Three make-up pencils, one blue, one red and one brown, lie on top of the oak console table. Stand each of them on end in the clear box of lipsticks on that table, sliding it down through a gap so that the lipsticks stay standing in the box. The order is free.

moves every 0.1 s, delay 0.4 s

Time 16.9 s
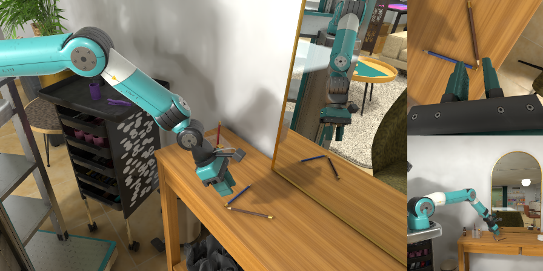C533 R519656409552584485472500404024e437560418

R513528496500499500500
R512525497500499500500
R510520497
R507514499
R505511499
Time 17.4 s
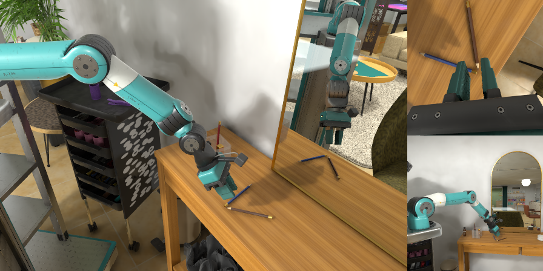C533 R521662408552584485472500404020e437570417

R504510499
R503506499
hold
hold
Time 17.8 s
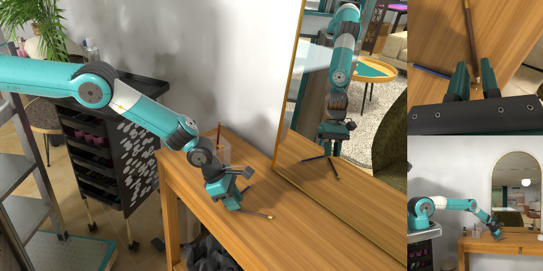C533 R525669407552584485473500404020e437582417

R500500500500500500480
hold
hold
hold
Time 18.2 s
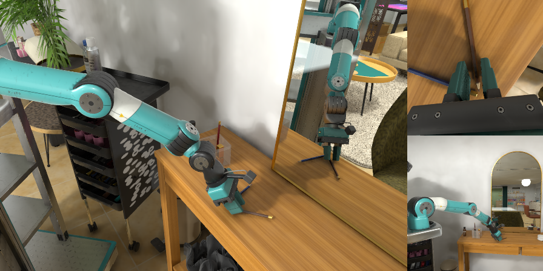C533 R526672406552584485473500404020e436585417

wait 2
R496491502
R492482505499499500500
R489472510494493502500
R487472513488487504500
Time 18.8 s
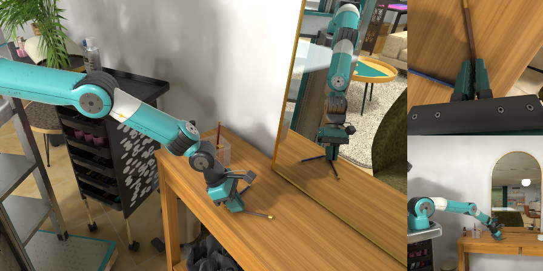C533 R526672406552584485473500404007e436585417

R488473514483483505500
R490478514480480507500
R492480515479478508500
R492480516478477508500
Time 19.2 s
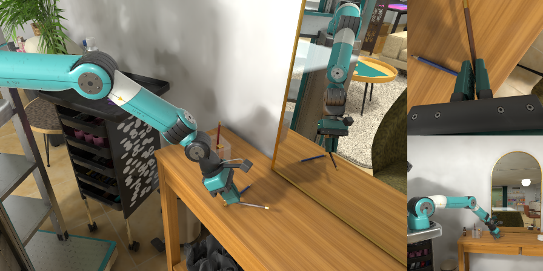C533 R522662410552584483482491402007e437569420

R491480517478477509500
R492481517479478509500
R492480518479478510500
R492481518479478510500
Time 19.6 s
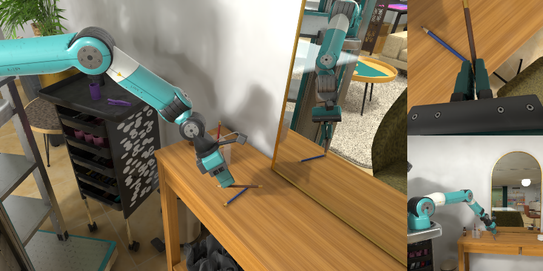C533 R518653416551582474515462409007e436559428

R493481518479479510500
R492482519478479511500
R492481520478479512500
R492481520478479512500
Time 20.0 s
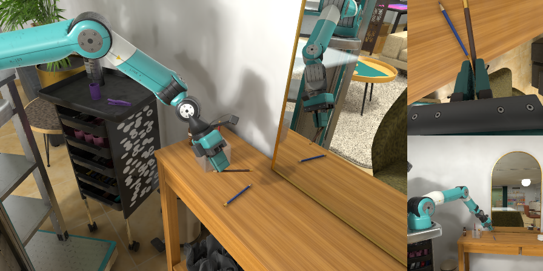C533 R514644424550579465548441435007e433553437

R493482519479479512500
R493482520479479513500
R492482520478480514500
R492482521479481514500
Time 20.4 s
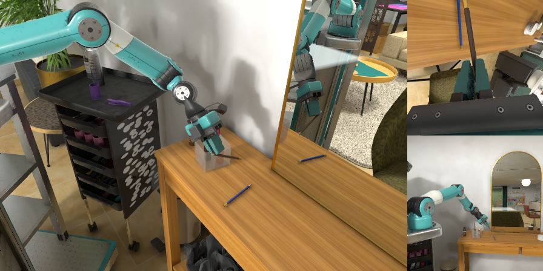C533 R511637432549575456573437474007e430550446

R492482522478481514500
R493482522478481514500
R492485521479482515500
R492486520481484514500
